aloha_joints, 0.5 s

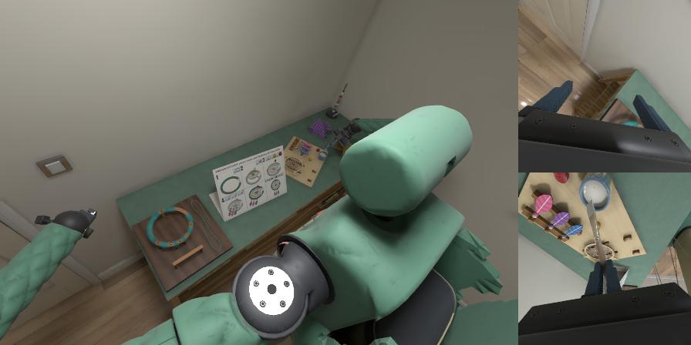R joints 74 91 -111 84 142 -54 48, 541 -761 166, 22 57 -79, -96 0 -27, 8. L joints 86 83 -110 118 51 -50 85, 668 538 259, 49 7 -87, 50 -84 21, 110. Torso joints 920. Base. Camera 62 371 1130, 43 -49 -76, -61 -78 16
[1.498, 1.451, -1.921, 2.055, 0.883, -0.876, 1.480, 1.00, 1.295, 1.583, -1.935, 1.467, 2.476, -0.946, 0.838, 0.07, 0.920, 0.000, 0.000, 0.000]

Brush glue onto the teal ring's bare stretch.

[1.498, 1.448, -1.921, 2.052, 0.884, -0.877, 1.480, 1.00, 1.321, 1.653, -1.803, 1.678, 2.297, -1.089, 1.126, 0.00, 0.920, 0.000, 0.000, 0.000]
